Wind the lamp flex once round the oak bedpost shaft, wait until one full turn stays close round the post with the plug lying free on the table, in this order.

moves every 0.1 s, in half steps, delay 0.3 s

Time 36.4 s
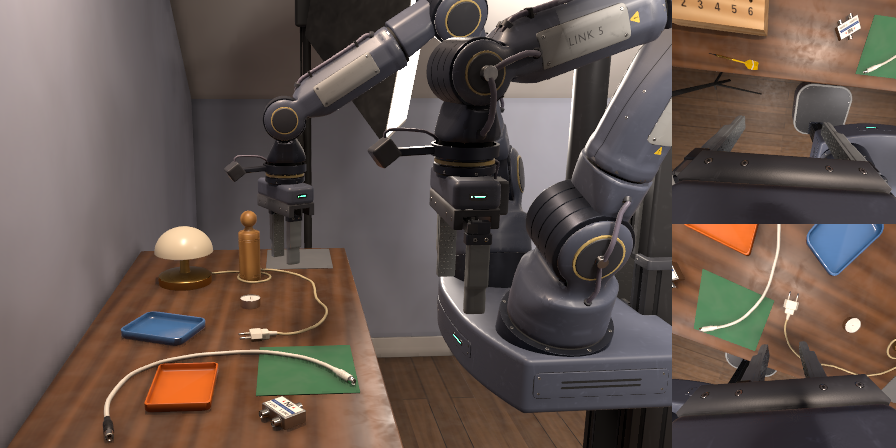C514 R480586542499600500445500584043e546485548 L534564438500600501491500600110e605481458

hold
hold
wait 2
R502500504
hold
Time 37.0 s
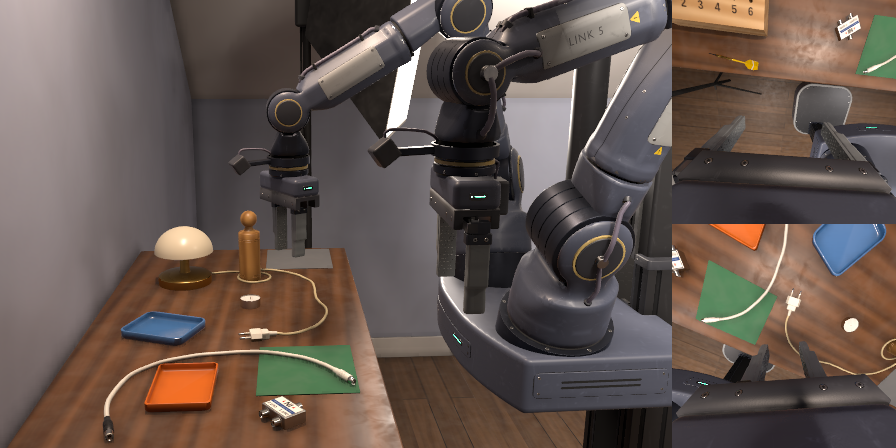C514 R481583542500600500442500581043e548484549 L534564438500600500491500600110e605481458

R502498502
hold
hold
hold
hold
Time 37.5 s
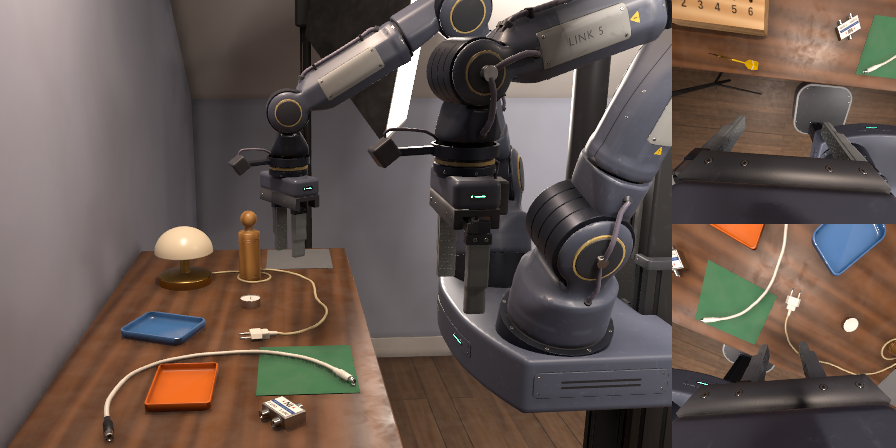C514 R481583542500600500442500581043e548484550 L534564438500600500491500600110e605481458

hold
hold
hold
hold
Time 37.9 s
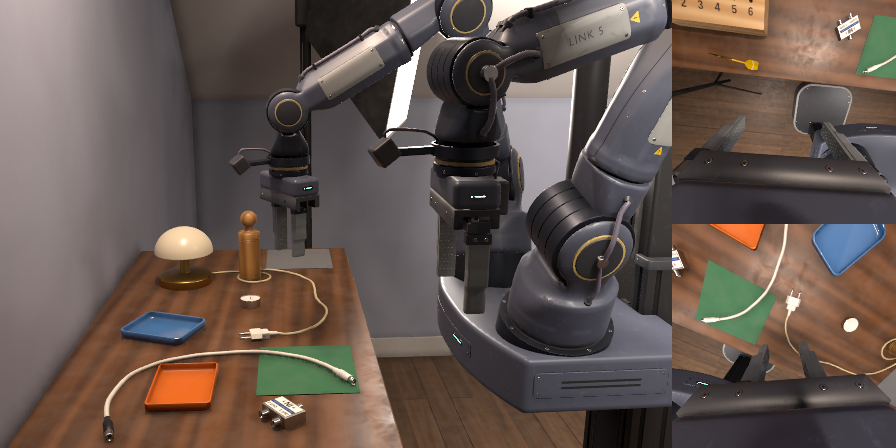C514 R481583542500600500442500581043e548484550 L534564438500600500491500600110e605481458

hold
hold
hold
hold
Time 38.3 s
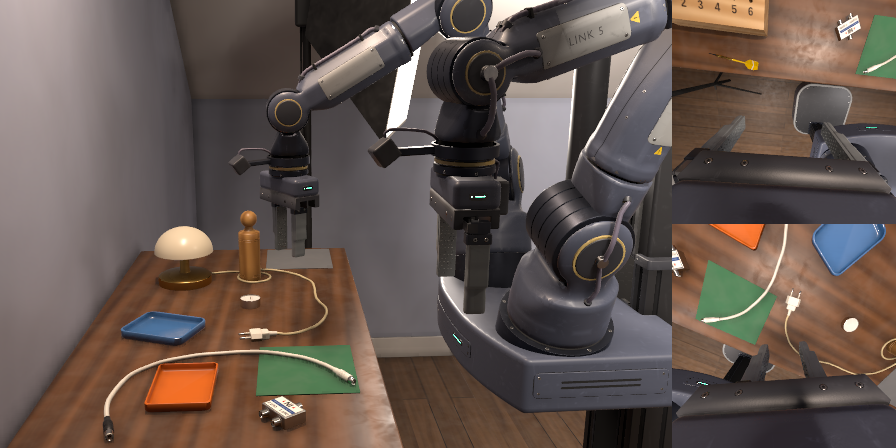C514 R481583542500600500442500581043e548484550 L534564438500600500491500600110e605481458

hold
hold
hold
hold
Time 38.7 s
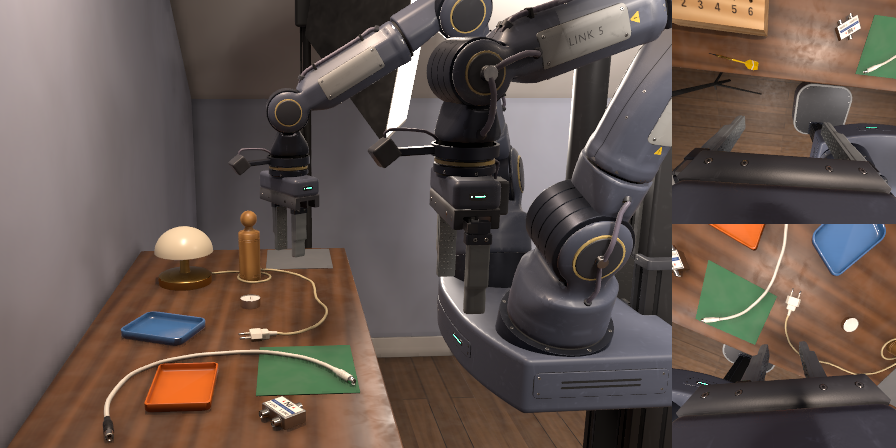C514 R481583542500600500442500581043e548484550 L534564438500600500491500600110e605481458

hold
hold
hold
hold
